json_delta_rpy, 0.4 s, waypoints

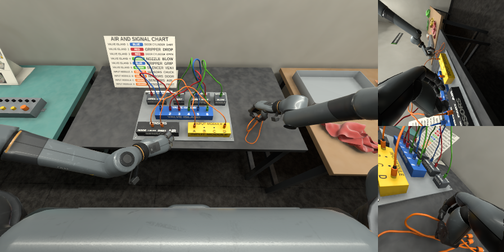R 593 -354 62, -2 6 -100, 86 51 1, 0, tips 18 35 108, 24 50 109, 6 45 64, -14 42 56. L 411 118 138, 67 12 -73, -23 97 -6, 24, tips 17 -26 123, 25 -67 125, 6 -68 124, -14 -68 121. Base. Head 0 57. Camera 120 0 715, 54 0 -84, 0 -100 0

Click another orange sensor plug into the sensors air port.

{"right": {"position": {"x": 5.7, "y": -16.6, "z": 150.4}, "rotation": {"roll": 8.0, "pitch": 4.9, "yaw": -4.7}, "thumb": {"thumb_x": 0.8, "thumb_y": 7.8, "thumb_z": -3.3}, "index": {"index_x": 0.0, "index_y": -6.4, "index_z": -4.0}, "middle": {"middle_x": 0.0, "middle_y": 0.0, "middle_z": -0.1}, "ring": {"ring_x": 0.1, "ring_y": 0.0, "ring_z": -0.1}}, "left": {"position": {"x": -0.1, "y": -0.2, "z": -0.2}, "thumb": {"thumb_x": 0.0, "thumb_y": -0.6, "thumb_z": 0.0}, "index": {"index_x": -0.4, "index_y": 0.4, "index_z": 0.1}, "middle": {"middle_x": 0.0, "middle_y": -0.1, "middle_z": 0.0}, "ring": {"ring_x": -0.4, "ring_y": 0.1, "ring_z": 0.0}}}
